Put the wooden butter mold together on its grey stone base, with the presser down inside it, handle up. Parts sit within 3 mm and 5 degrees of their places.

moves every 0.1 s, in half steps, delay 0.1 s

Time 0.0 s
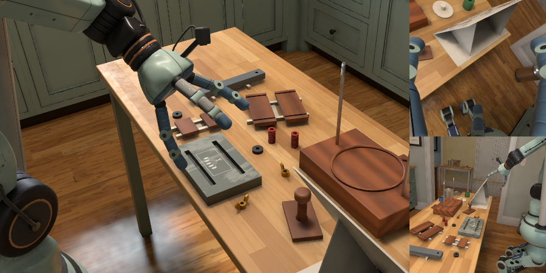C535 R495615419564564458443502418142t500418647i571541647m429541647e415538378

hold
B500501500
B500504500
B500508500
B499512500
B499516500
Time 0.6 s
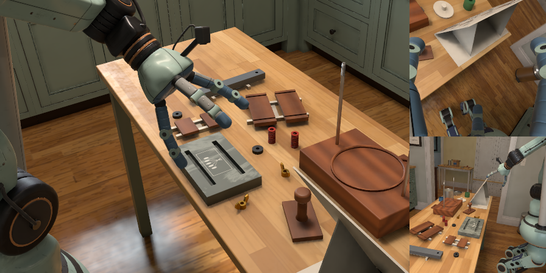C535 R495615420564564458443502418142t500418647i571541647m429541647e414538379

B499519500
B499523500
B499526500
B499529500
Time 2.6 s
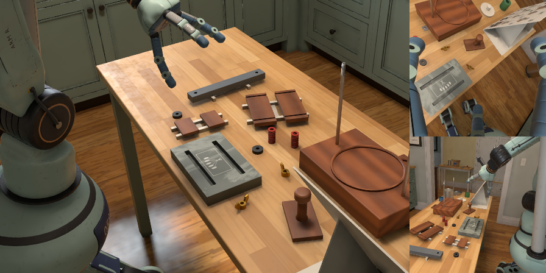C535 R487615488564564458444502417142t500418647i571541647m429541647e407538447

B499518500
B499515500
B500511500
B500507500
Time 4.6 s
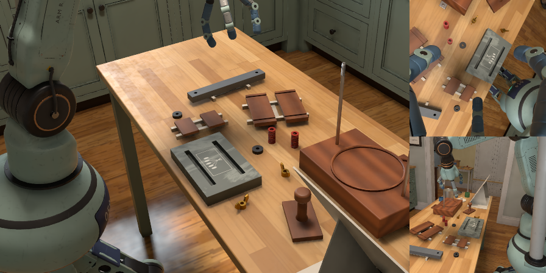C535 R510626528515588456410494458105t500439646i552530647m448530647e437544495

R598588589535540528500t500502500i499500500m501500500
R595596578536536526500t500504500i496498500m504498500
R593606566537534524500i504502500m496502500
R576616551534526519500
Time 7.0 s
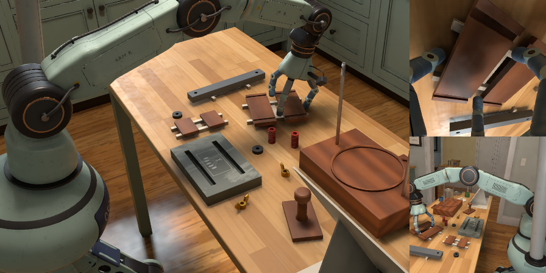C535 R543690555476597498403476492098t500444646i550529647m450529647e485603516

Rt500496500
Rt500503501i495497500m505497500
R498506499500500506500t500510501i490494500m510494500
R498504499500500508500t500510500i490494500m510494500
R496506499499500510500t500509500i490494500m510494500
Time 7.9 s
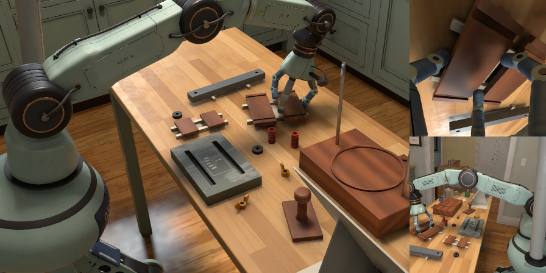C535 R543690555472596498404472492072t500450647i535521647m465522647e486608517

R496504499i489492499m511492499
R496506499i489492499m511492499
R496506499t500512499i489492495m511491495
R496506499t500524496i478485488m522485488
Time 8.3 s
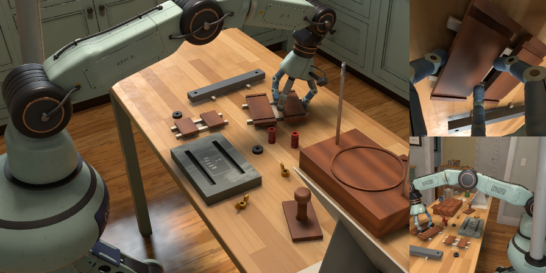C535 R542689555471596497405470492062t500447646i527517647m473518647e486608517

R496506499t500534493i472481481m528481481
R496504499i476481483m524481483
R496500499t500527492i481485488m519485488
R496496499t500515495i484492494m515493494
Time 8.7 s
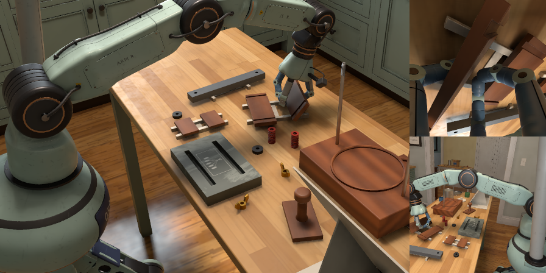C535 R541690554470595497405470492009t500474642i505502635m494502635e486607517

R496496501i484493493m516493493
R496498501t500516494i481491489m519491490
Rt500518492i479490486m521490487
R498500499i478489485m522490486
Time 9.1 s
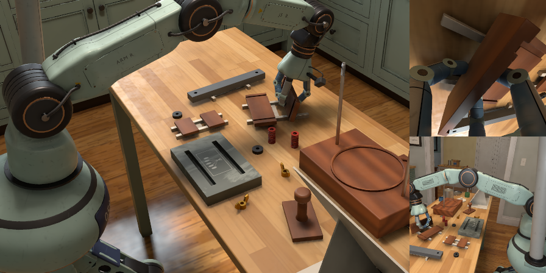C535 R540690554470595497405470492006t500477643i505501640m495501639e486606517

R496500499t500521490i474487482m525488483
Rt500516493i479490487m520490488
R496502499t500510497i486494493m513494494
R496502499t500506498i491496495m509497496
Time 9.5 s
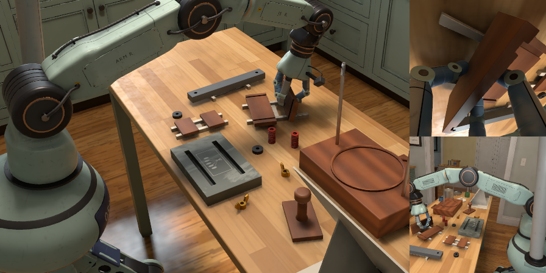C535 R540689554470595497405470492005t500478645i505501643m495501643e486605516

R496502501t500503499i494498497m506498497
R496502501t500501499i496499498m504499498
Rt500501500i497500499m502500499
R498498499501500496500t500499501i498500500m501500500
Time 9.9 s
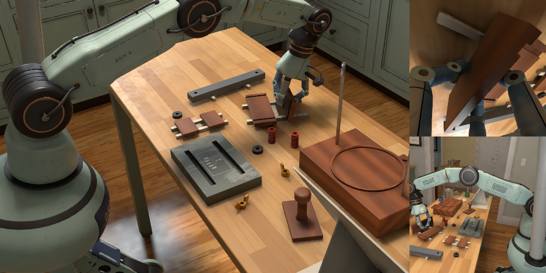C535 R539689554470595497405470492008t500477645i506502645m494502644e485604516

R498494499500500492500i499501500m500501500
R496486499502500488500i499500500m501500500
R498480499501500484500
R498476499502500480500i499500500m501500500
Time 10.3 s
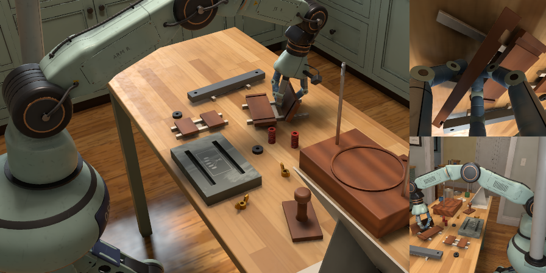C535 R539688554476597498403475492011t500475646i507503646m493503645e483597516

R496476501503500478500i499500500
R496478501502500480500t500499500
R498482499501500484500i504503500m496503501
Ri511507500m489507500
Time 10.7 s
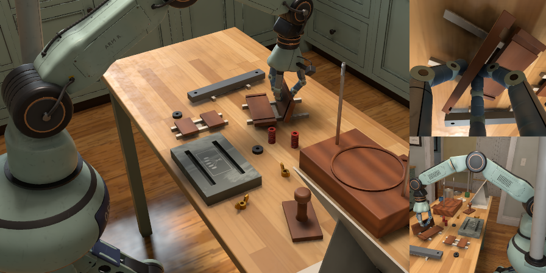C535 R539683554491600500401491492011t500475646i507504646m493504646e477584514

R500498500499500497500t500503501i512507501m488507501
Ri509505501
Rt500502500
hold
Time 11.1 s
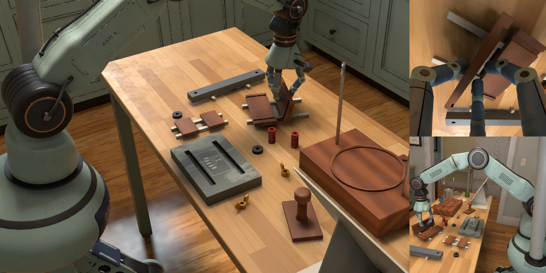C535 R539682554495600499401495492027t500477647i518510647m482510647e476582513

hold
Rt500509500i492496500m508496500
Rt500503499i496498498m504498498
Rt500510496i487493494m513493494
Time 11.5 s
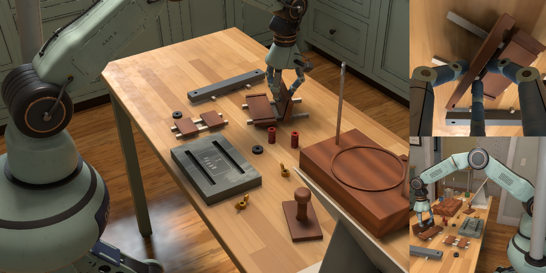C535 R539682554494600499401494492026t500479647i518510647m482510647e476582513

R500498500t500501500i496497500m505497500
R500482500t500498501i499499502m497501502
R499460496500504500500i500499502
R485444481497526501500t500504498i497498498m503497498
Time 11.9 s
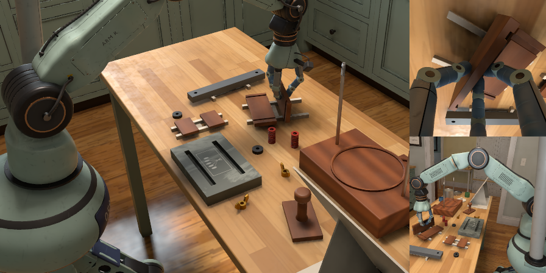C535 R539681554494600499401494492015t500481647i511508646m488508646e476581513

R468438461492550504500t500513495i487492492m516491492
R451452441487574507500t500519491i479488485m524486485
R442472430484590505500t500500502i502501503m499500503
R450488438486578506500t500498504m497503504
